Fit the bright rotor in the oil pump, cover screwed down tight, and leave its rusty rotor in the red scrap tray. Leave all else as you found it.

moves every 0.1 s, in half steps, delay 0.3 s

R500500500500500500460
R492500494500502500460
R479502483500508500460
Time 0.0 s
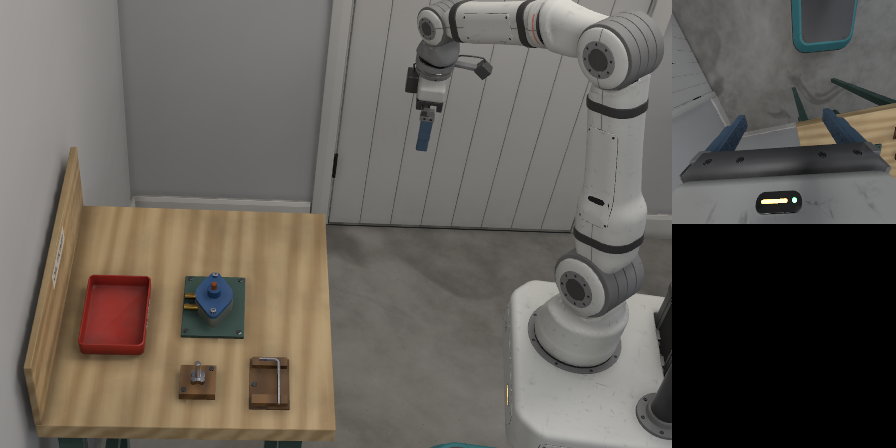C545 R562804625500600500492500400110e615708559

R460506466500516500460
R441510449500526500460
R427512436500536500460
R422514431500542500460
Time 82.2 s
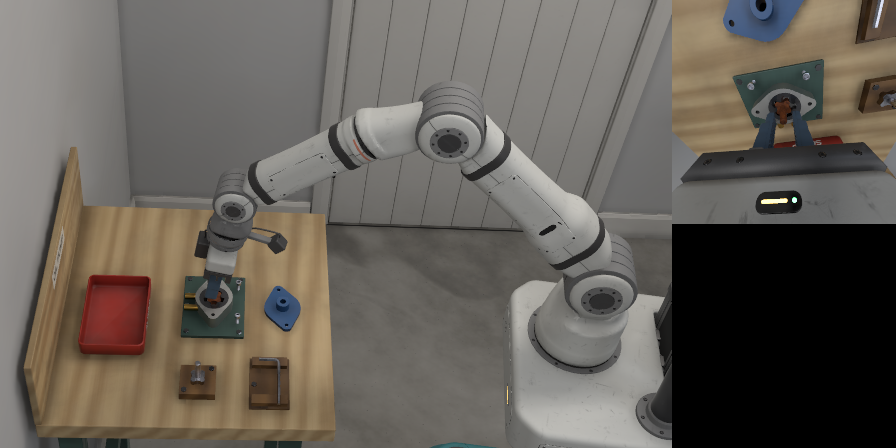C545 R471847554483599500497500400024e558737546

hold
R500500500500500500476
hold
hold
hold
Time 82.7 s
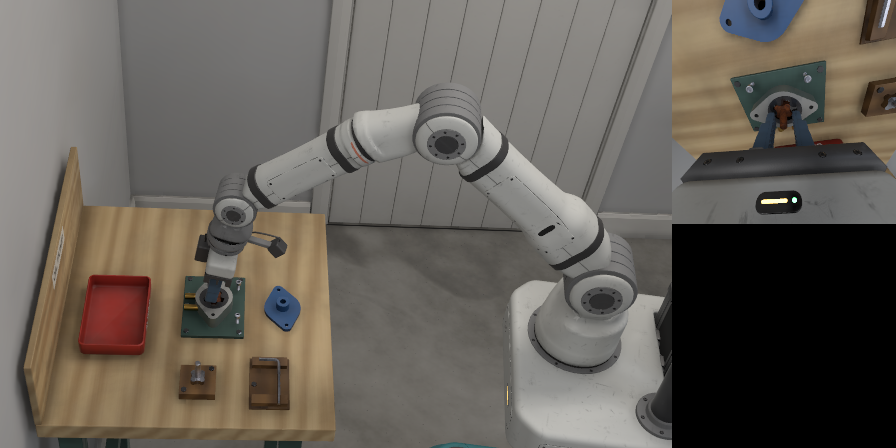C545 R471848554483598500497500400024e557738546

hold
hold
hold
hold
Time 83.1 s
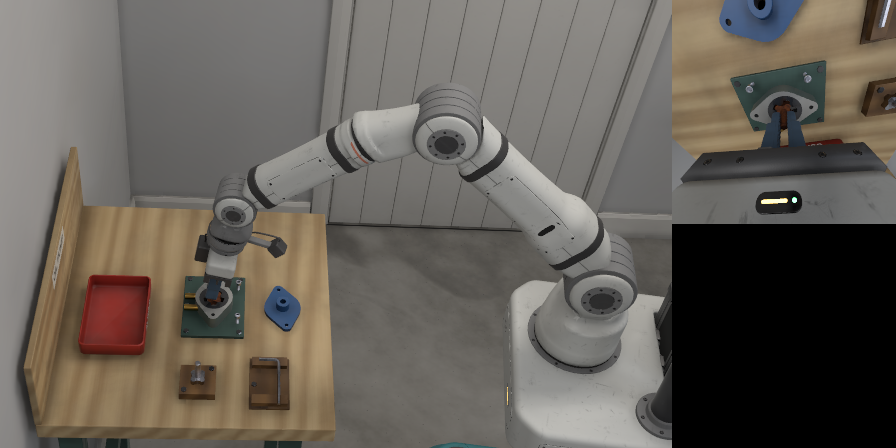C545 R471848554483598500497500400009e557738546

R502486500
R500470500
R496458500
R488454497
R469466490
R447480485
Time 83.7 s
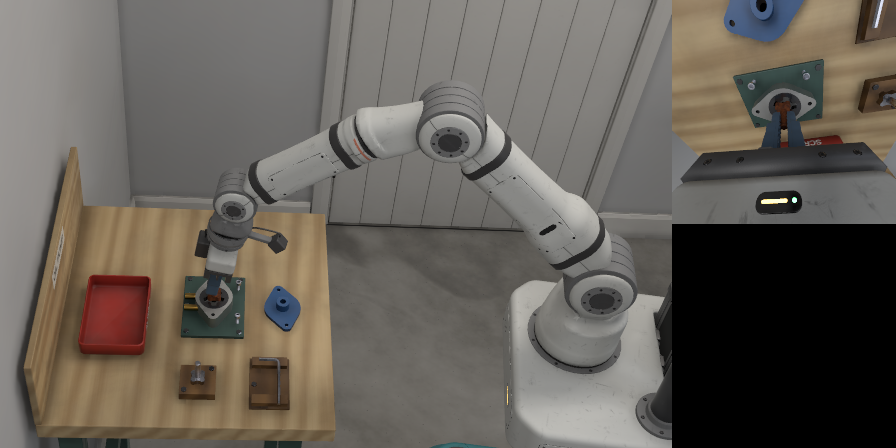C545 R471844554483598500497500400009e558737546

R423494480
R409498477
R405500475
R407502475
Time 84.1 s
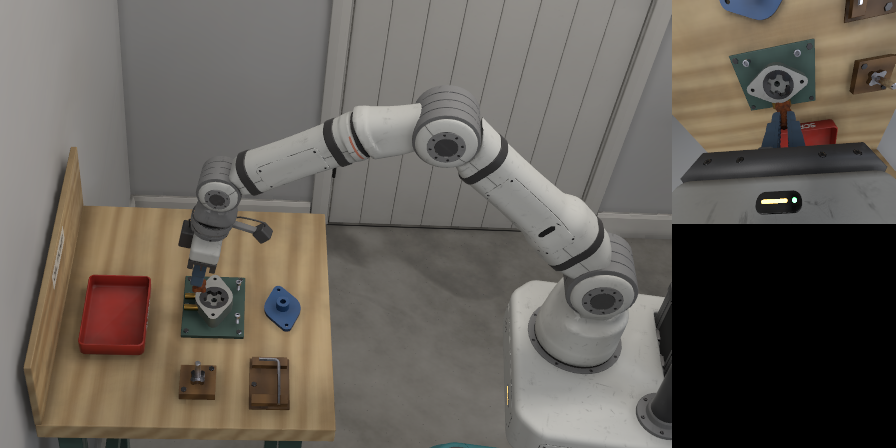C545 R462838552483599500497500400009e557738545

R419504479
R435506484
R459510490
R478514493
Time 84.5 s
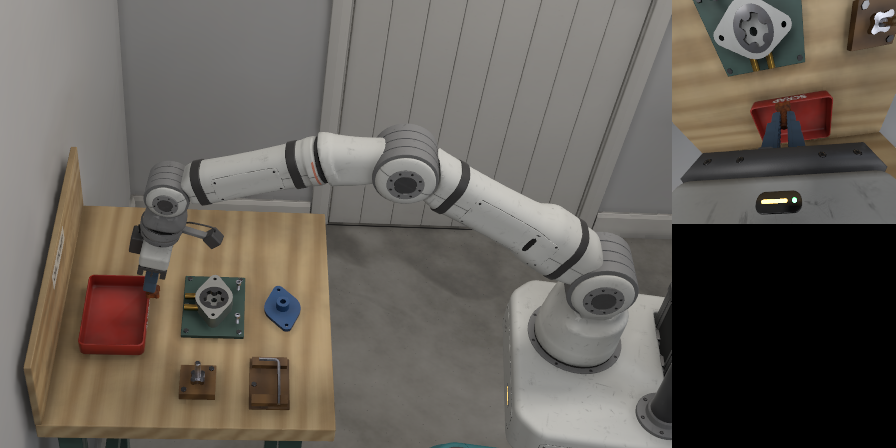C545 R443838547483599500497500400009e544756542

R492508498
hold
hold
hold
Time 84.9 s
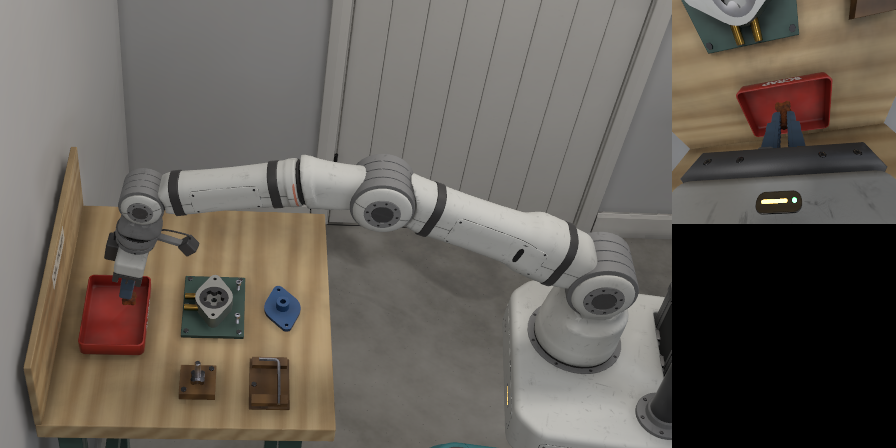C545 R435841545483599500497500400009e537771541

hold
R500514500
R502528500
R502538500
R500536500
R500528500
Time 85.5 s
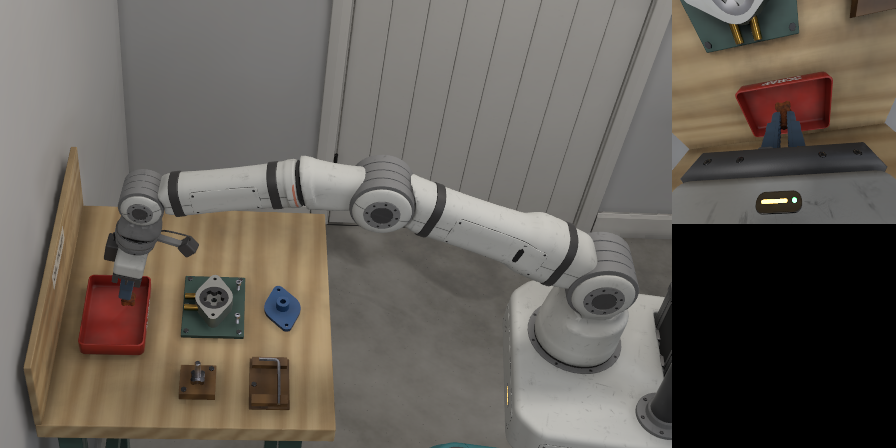C545 R435842545483598500497500400009e537771541

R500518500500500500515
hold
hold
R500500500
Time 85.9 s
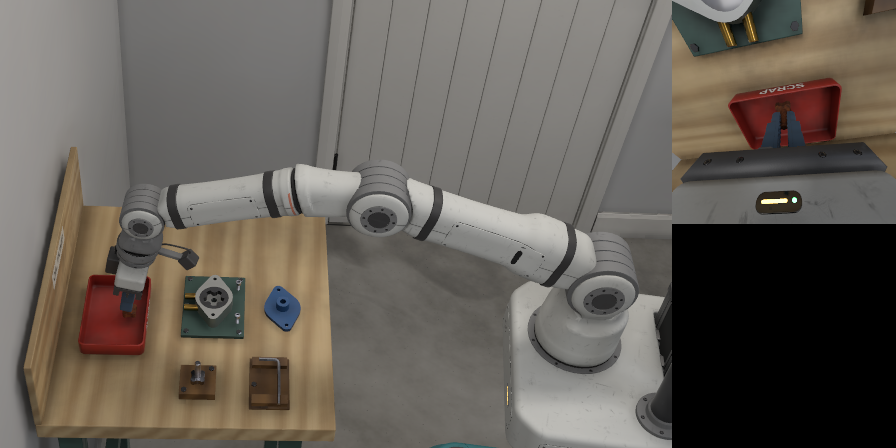C545 R435850545483598500497500400009e536774541

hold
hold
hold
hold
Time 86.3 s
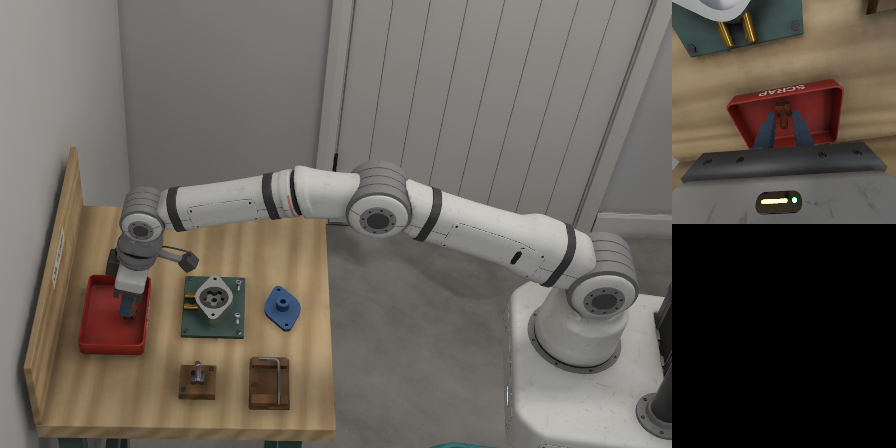C545 R435850545483598500497500400024e536774541

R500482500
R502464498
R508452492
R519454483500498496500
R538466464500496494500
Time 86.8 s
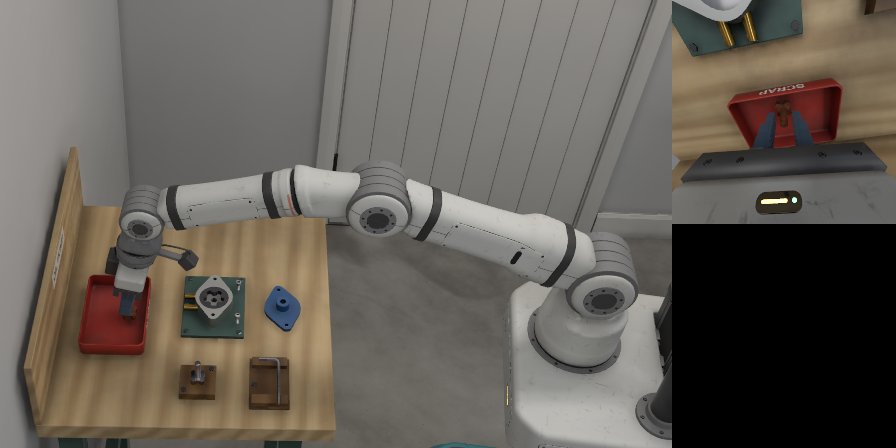C545 R434848545483598500497500400024e536774541

R557482447500496492500
R572490432501496490500
R580496424501494486500
R582500423501494484500
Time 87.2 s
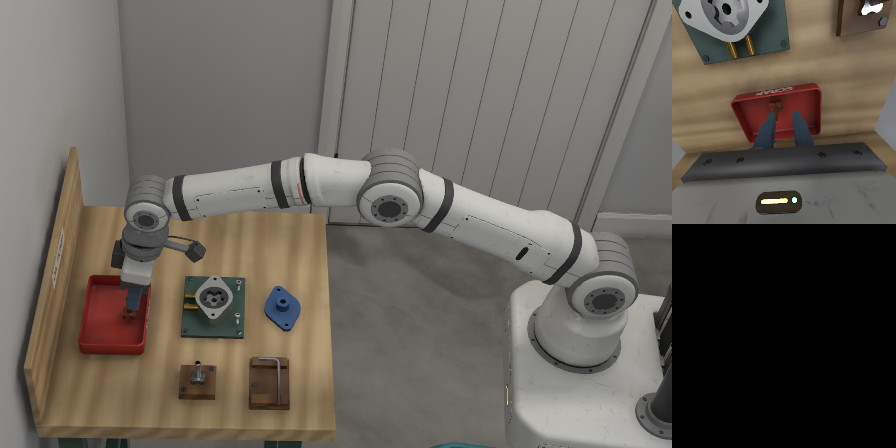C545 R440840540485599500499500400024e539766539

R580500424499494486500
R572500432499494490500
R559500443500496492500
R542504460500498494500
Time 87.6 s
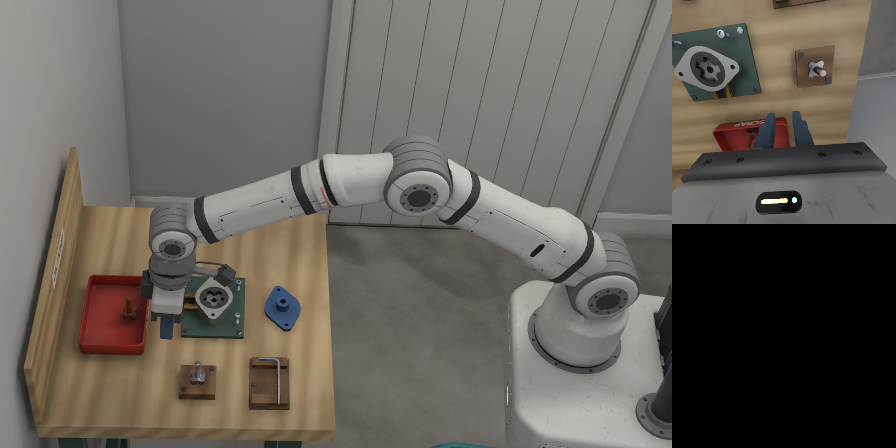C545 R457840524495600500503500400024e546752532

R525506477
R513504491
R504500496
hold
